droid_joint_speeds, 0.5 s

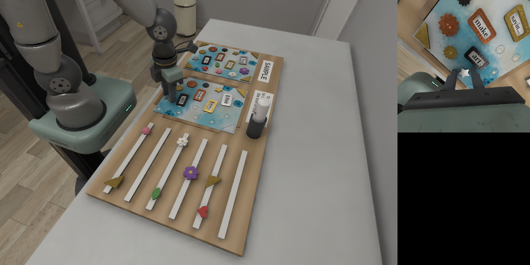R joints -45 1 -23 138 0 42 -32, 325 121 33, 0 0 -100, 81 -59 0, 33. Torso joints 370. Camera 592 -349 503, -21 59 -78, 94 34 1

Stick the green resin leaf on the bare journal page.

[0.05, -0.07, -0.03, -0.04, -0.04, 0.11, -0.10, 0.70, 0.000]
